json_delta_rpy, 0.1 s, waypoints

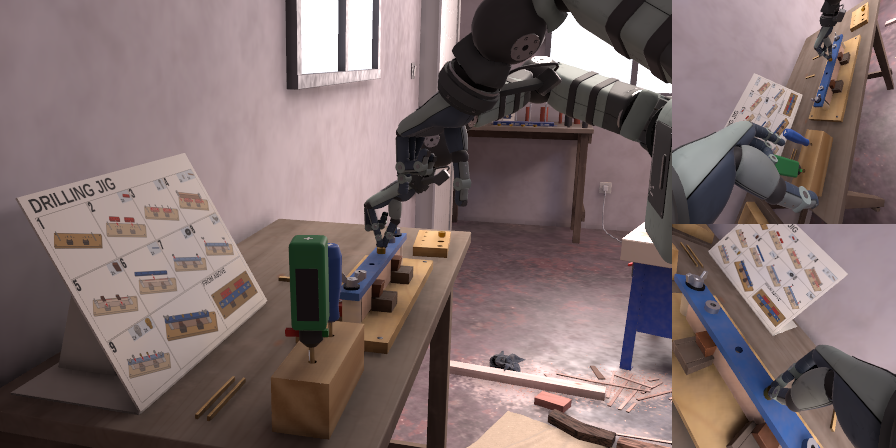R 562 -118 102, 0 17 -99, 97 25 5, 0, tips 11 33 104, 15 41 105, 5 36 58, -8 34 51. L 412 318 284, 1 0 -100, -86 51 -1, 48, tips 13 2 105, 12 -80 106, 5 -36 62, -9 -34 55. Base. Camera 302 1098 432, 27 -94 -23, -96 -27 0

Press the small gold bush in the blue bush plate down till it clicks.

{"right": {"position": {"x": -1.7, "y": -1.7, "z": -20.5}, "rotation": {"roll": -0.4, "pitch": 0.7, "yaw": 0.1}, "thumb": {"thumb_x": 5.1, "thumb_y": 31.3, "thumb_z": -17.7}, "index": {"index_x": 7.0, "index_y": -27.9, "index_z": -19.0}, "middle": {"middle_x": 0.0, "middle_y": 0.5, "middle_z": -0.3}, "ring": {"ring_x": 0.0, "ring_y": 0.5, "ring_z": -0.4}}, "left": {"position": {"x": 1.4, "y": -0.1, "z": -0.3}, "rotation": {"roll": -0.2, "pitch": 0.1, "yaw": -0.3}, "thumb": {"thumb_x": -0.1, "thumb_y": -0.6, "thumb_z": -0.2}, "index": {"index_x": -0.1, "index_y": 0.5, "index_z": -0.1}, "middle": {"middle_x": 0.0, "middle_y": 0.0, "middle_z": 0.1}, "ring": {"ring_x": 0.0, "ring_y": 0.0, "ring_z": 0.1}}}
